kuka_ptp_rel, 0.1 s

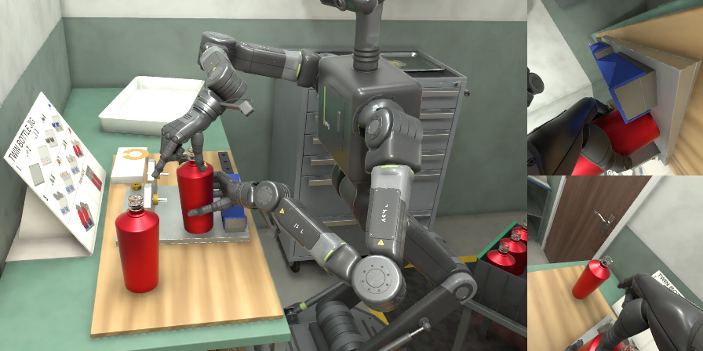R joints 105 7 -90 98 56 -69 70, 492 139 221, 18 10 -98, 86 47 20, 78, tips 15 -18 120, 15 106 124, 6 44 74, -10 40 66, -22 39 59. L joints 26 47 -46 132 21 -33 -52, 452 74 97, 94 -13 -30, 14 99 3, 72, tips 15 0 125, 21 -92 128, 4 -83 126, -12 -86 121, -28 -99 105. Torso joints 249. Base. Camera 554 1194 762, -21 -86 -46, -98 21 5

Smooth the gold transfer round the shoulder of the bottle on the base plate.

R: PTP_REL {A1 -0.07, A2 -0.14, A3 0.00, A4 -0.44, A5 0.03, A6 0.17, A7 -0.27}
R: GRIP(74.7)
L: GRIP(57.6)
L: SET_ring({ring_x 0.0, ring_y -2.8, ring_z 0.0})
